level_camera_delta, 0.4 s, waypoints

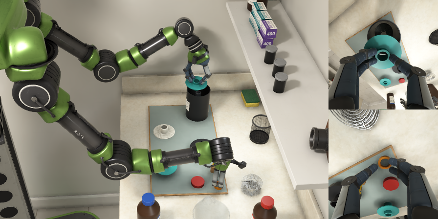R 216 1261 1079, 0 100 0, -34 0 -94, 24, tips 0 -21 146, 12 20 147, -12 20 147. L 141 1085 1466, -1 100 0, 86 1 -51, 26, tips 0 22 145, 12 -22 146, -12 -21 146. Base. Camera 1304, 0 65 76, 100 -1 0

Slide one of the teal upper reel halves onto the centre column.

R500500500t500500500i500500500m500500500 L509509514500499499485t500492497i500506498m500506498 B500500500
